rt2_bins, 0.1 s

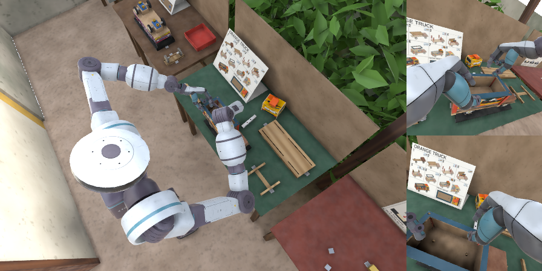R 652 163 213, 1 27 -96, 100 -1 1, 20, tips 21 29 153, 23 86 155, 9 54 93. L 552 289 206, 1 -75 -66, -100 1 -2, 20, tips 21 -30 153, 22 -87 155, 9 -54 93. Base. Camera 197 -449 1574, 16 39 -91, 84 -54 -9

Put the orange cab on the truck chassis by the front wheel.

0 127 125 131 128 130 130 211 128 128 128 128 128 128 128 128 128 130 127 130 128 128 128 207 128 130 128 128 126 128 128 128 128 128 128 128
